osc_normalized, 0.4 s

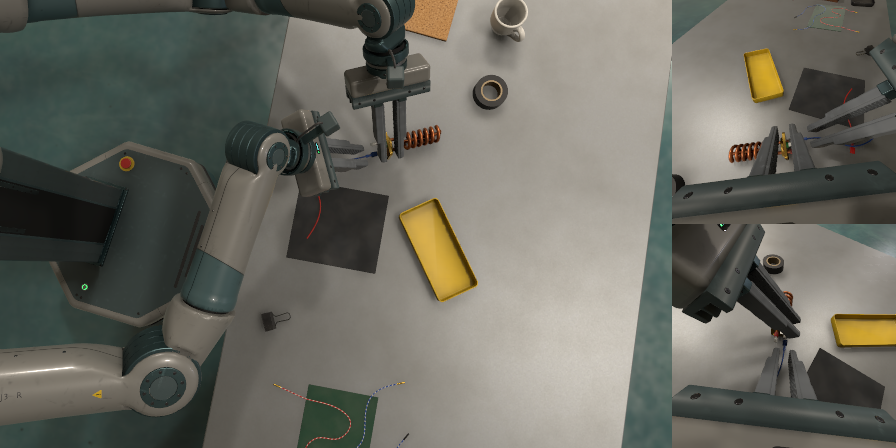R 625 284 41, 50 30 -81, 52 -85 0, 17. L 680 309 50, 29 -56 -78, -85 -52 6, 20. Camera 648 84 906, -3 8 -100, 96 28 0

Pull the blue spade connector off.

[0.009, 0.003, -0.015, 0.000, 0.000, 0.000, 0.73, 0.011, -0.015, -0.019, 0.000, 0.000, 0.000, 0.69]
